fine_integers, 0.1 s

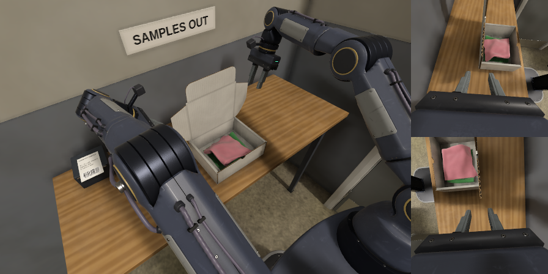R 647 -285 211, 0 29 -96, 100 0 0, 38. L 653 128 193, 0 -66 -75, -100 0 0, 41. Base. Camera 170 258 650, 59 -36 -73, -57 -82 -5
64693,-28488,21137,-20611,-20634,-3081,3824,65281,12833,19296,18032,-18029,6804,4121,0,0,0

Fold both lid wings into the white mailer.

65413,-28385,21108,-20609,-20674,-3178,3824,65266,12817,19306,18011,-18019,6808,4121,3,3,1
